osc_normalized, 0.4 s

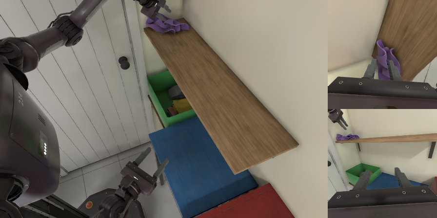R 399 -59 1132, 84 54 -9, 54 -84 0, 64. L 664 481 1312, 63 23 -74, -70 -25 -67, 31. Base. Camera 335 -364 1800, 20 58 -79, 93 -38 -5

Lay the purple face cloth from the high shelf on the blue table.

[0.000, 0.000, 0.000, 0.000, 0.000, 0.000, -0.16, -0.001, -0.010, 0.000, 0.127, 0.068, -0.102, 0.59, 0.000, 0.000, 0.000]
